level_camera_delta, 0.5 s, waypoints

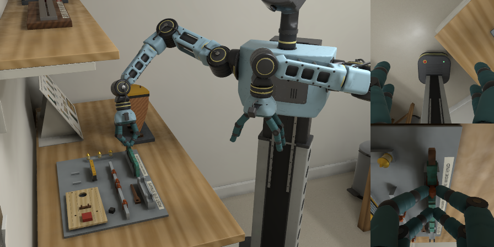R -231 738 1445, 13 93 -34, 94 -1 33, 5, tips 19 -10 130, 19 11 131, -19 7 131, -19 -4 131. L 200 511 1017, 0 100 0, -90 0 43, 112, tips 19 66 131, 19 -66 131, -19 -66 131, -19 66 131. Base. Camera 822, 0 41 91, 100 1 0

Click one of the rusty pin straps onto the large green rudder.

R500505500500500500495t500518491i500472484m500472482r500528481 L500500500 B500500500
